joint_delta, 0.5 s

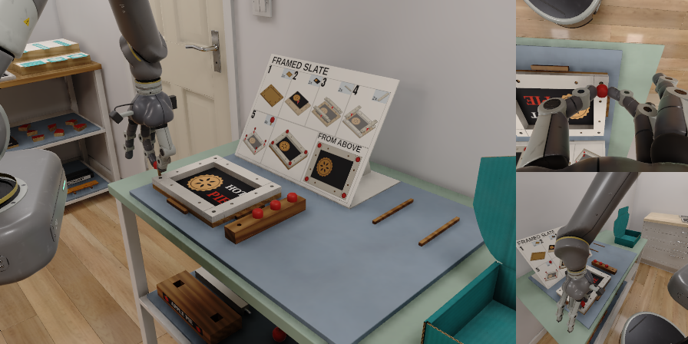R joints -38 37 24 110 -32 42 -51, 330 440 88, -2 3 -100, -41 91 4, 16, tips 0 -20 175, 30 94 177, 0 19 177, -30 95 176. Torso joints 778. Base. Camera 298 -665 563, 22 87 -43, 96 -27 -4

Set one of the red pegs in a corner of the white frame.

R500503499501500494502485t500525488i500500500m500462479r500500500 B500500500
